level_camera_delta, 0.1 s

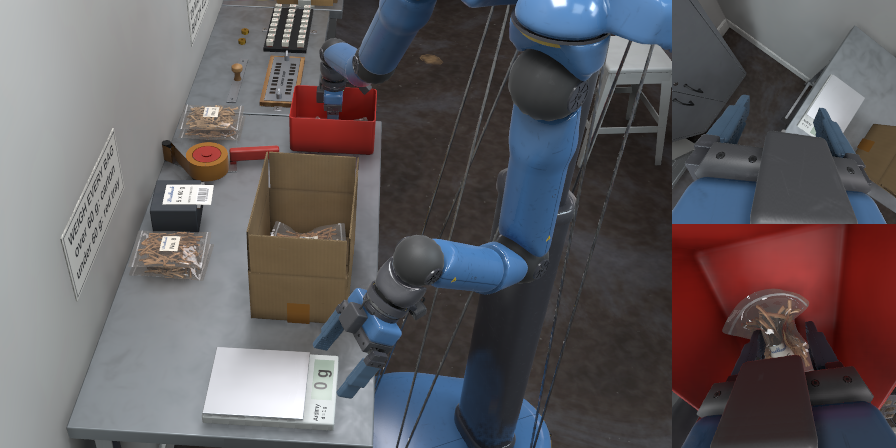R 19 1275 1944, 0 100 0, 4 0 100, 60. L 21 1010 857, -53 82 -21, -37 0 93, 94. Base. Camera 2112, 1 64 77, 100 -2 0

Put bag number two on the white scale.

R500500500 L500500500500500500501 B500500500
